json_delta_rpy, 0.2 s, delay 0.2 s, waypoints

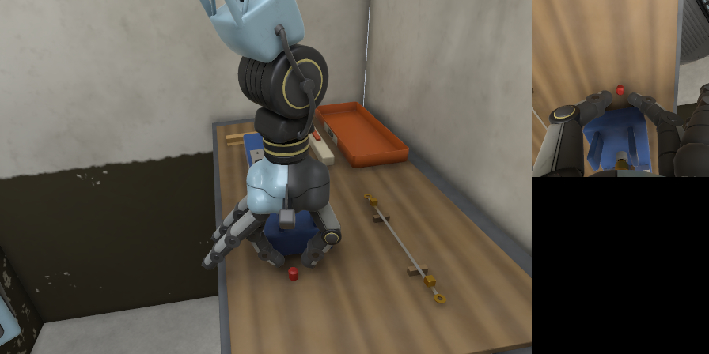R 504 -191 58, 0 -1 -100, -64 77 -1, 25, tips 0 -25 176, 30 123 158, 0 23 178, -30 123 158. Camera 193 -495 455, 57 65 -50, 72 -69 -7

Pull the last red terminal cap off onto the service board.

{"arm": {"position": {"x": 15.6, "y": 14.1, "z": 86.6}, "rotation": {"roll": 0.0, "pitch": 0.1, "yaw": 0.0}, "thumb": {"thumb_x": 0.0, "thumb_y": 0.5, "thumb_z": 0.0}, "index": {"index_x": 0.0, "index_y": 0.9, "index_z": -0.9}, "middle": {"middle_x": 0.0, "middle_y": 1.1, "middle_z": -0.1}, "ring": {"ring_x": 0.0, "ring_y": 0.9, "ring_z": -0.9}}}
